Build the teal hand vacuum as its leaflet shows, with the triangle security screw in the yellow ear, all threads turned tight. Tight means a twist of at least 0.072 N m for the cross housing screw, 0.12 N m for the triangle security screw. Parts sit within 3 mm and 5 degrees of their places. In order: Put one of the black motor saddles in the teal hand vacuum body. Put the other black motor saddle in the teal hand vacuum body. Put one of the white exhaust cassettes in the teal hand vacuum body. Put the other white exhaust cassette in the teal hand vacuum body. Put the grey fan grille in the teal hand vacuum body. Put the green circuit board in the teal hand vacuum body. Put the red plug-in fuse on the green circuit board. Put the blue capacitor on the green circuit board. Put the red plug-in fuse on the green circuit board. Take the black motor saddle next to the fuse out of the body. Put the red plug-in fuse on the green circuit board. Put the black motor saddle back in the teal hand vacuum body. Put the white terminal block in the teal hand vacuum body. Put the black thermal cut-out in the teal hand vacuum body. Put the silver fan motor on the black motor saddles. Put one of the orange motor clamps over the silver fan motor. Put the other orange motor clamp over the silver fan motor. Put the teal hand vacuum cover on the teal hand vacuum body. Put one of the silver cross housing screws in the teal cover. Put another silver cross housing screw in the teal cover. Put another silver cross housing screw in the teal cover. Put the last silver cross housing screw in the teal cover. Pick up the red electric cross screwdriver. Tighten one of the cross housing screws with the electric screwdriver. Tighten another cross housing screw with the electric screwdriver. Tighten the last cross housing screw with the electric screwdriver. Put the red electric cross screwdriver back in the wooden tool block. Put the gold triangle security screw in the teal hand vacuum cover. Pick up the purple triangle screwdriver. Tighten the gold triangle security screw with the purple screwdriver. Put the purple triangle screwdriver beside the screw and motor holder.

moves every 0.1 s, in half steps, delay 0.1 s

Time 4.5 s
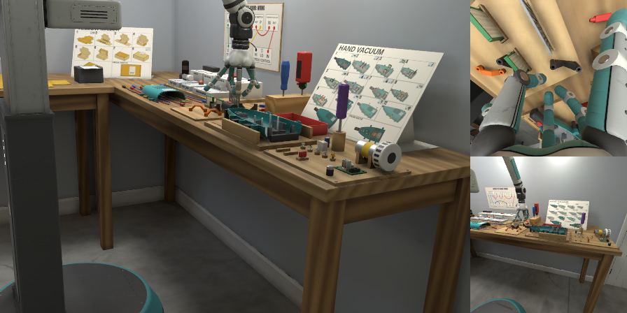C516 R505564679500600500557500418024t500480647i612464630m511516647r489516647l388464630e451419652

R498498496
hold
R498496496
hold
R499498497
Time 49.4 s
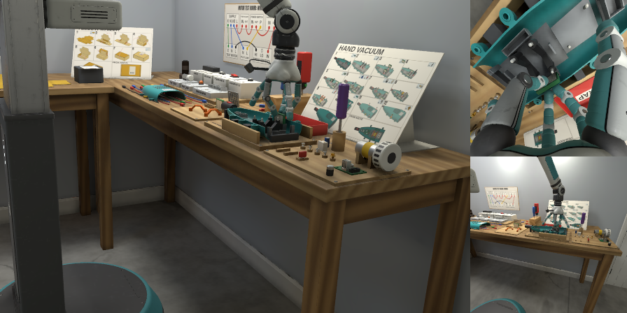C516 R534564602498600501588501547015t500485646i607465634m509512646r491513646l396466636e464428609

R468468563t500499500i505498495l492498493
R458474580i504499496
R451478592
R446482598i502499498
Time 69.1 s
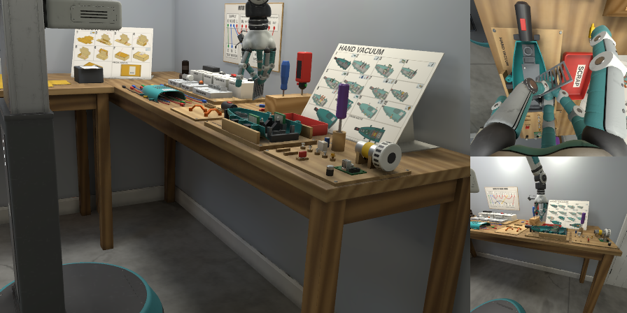C516 R521546623505600503588497452000t500495645i596469642m504507647r496506647l411471645e450407619

R529496384500546504500
R528500386498544503500t500522484i497501501r512479484
R528504390498540503500
R526508401498534503500i497501501
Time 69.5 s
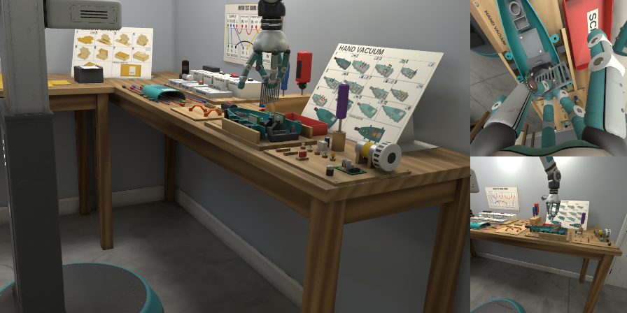C516 R528547598502600502567500426000t500495645i591470644m504507647r495506648l411471645e454412608

R523512413498528503500
R518518429497522501500
R514524443497516501500
R509526459497512501500
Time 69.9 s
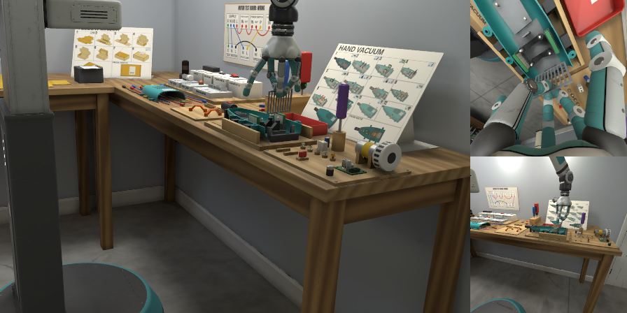C516 R532551581500600500553500415000t500495645i589471645m503507646r495506648l411471645e458420600

R505526477500510500500
R501518491500506500500
R498506499
R496500502498500499500
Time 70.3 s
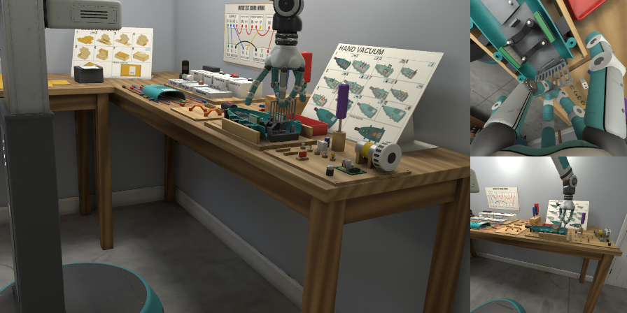C516 R533555578500600500549500413000t500495645i589471645m503507646r495506648l411471645e460424598

R496498502
hold
hold
hold
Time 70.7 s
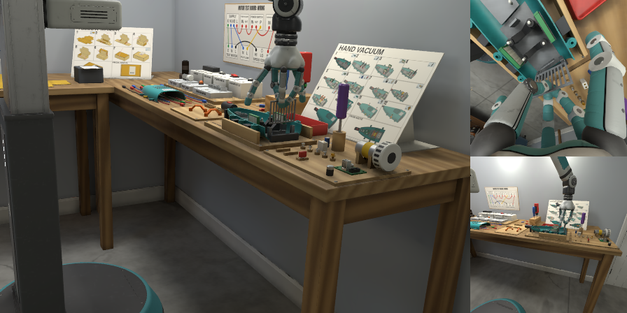C516 R533555578500600500549500413000t500495645i589471645m503507646r494506648l411471645e459424598

R498496503
hold
R496498502
hold
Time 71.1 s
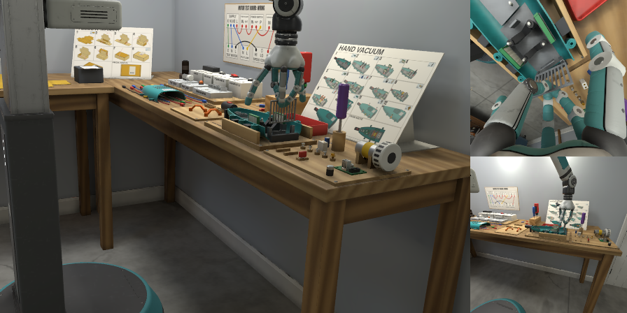C516 R533555578500600500549500413000t500495645i589471645m503507646r494506648l411471645e459424598

hold
R497498501498498499500
R496498502493492496500
R495498504488486493500
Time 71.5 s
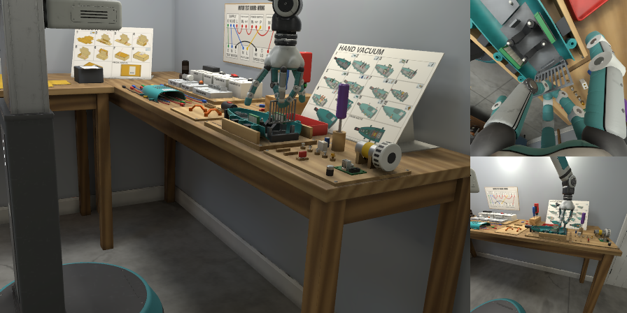C516 R533555578501600498551497414000t500495645i589471645m502507646r494506648l411471645e459423599

R492498505485484491500
R493498503485484491500
R494502501490490494500
R497504501
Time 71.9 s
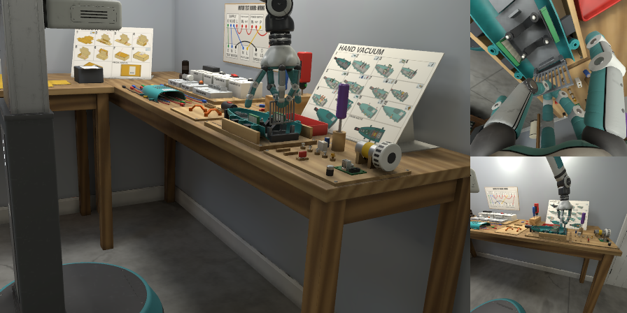C516 R532556579508599488559486421000t500495645i589471645m502507646r494505648l411471645e458420602

R498506499
R496506500
R494502499
R492500498
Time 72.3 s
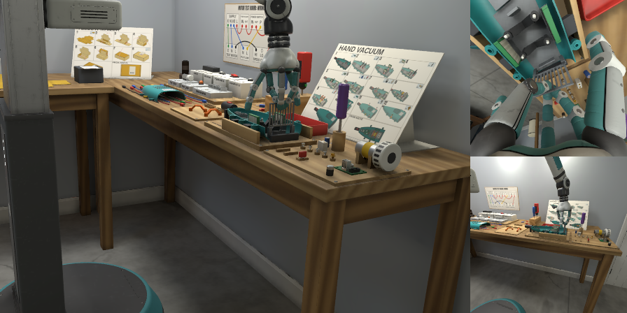C516 R532557579508599488559485421000t500495645i589471645m502508646r493505648l411471645e458421601

R496502500498500503500m489480484r514481484
R501504503496500507500
R503508502497498505500
R502512504498498503500
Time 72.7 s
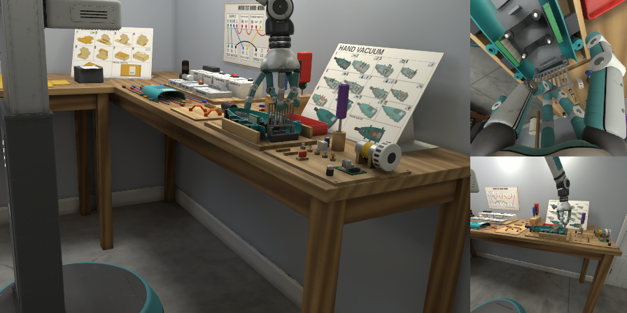C516 R532558579505599486560486421000t500495645i589471645m502508646r494505648l411471645e459422602

R497498501500500500500
R497496501
R498498499500500500500t500521485r515481483
R497498501
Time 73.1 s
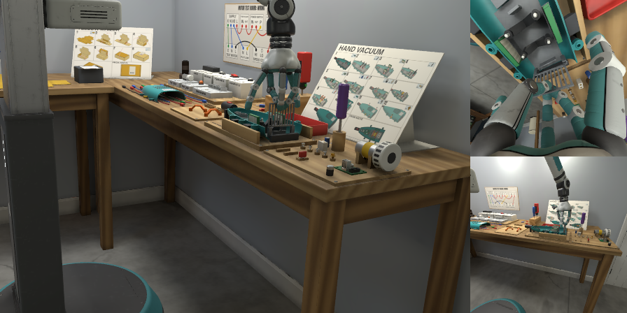C516 R533557579505599486560486421000t500495645i589471645m501508646r493505648l411471645e459422602

hold
hold
R499490502499500502500
R499482502r516483483
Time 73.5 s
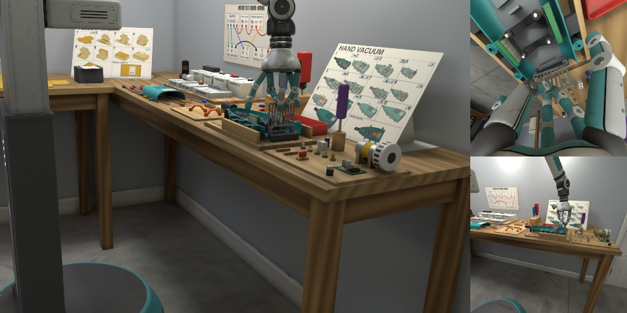C516 R532557579504599485560486421000t500495645i589471645m501508646r493505648l411471645e459422603

hold
R497494501
Rt499521484r517481481
Rt499521484r518481482
